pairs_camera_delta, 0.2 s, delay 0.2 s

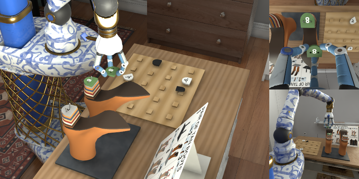R -80 -66 1283, 2 75 66, 80 -41 43, 36, tips 0 -25 146, 23 13 146, -23 13 146. Base. Camera 1100, -2 -75 -66

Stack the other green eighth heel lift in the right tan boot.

position x=-88 y=+64 z=-59 rotation rx=-0.4 ry=-0.1 rz=+0.1 grip=-14 thumb thumb_x=+0 thumb_y=+14 thumb_z=-6 index index_x=-18 index_y=-10 index_z=-9 middle middle_x=+18 middle_y=-11 middle_z=-9
